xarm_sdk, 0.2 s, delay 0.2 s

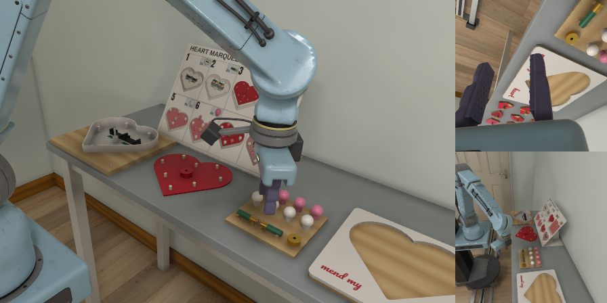R 357 -348 987, 0 0 -100, 77 64 0, 41. Base. Camera -73 -570 1303, 73 50 -47, 60 -80 6
arm.set_servo_cartesian([357.0, -348.4, 986.8, -180.0, -0.3, 130.0])
arm.set_gripper_position(478)
base.move(0.0, 0.0, 0.0)

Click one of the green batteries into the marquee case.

arm.set_servo_cartesian([439.7, -329.2, 932.9, -179.7, 0.1, 102.5])
arm.set_gripper_position(336)
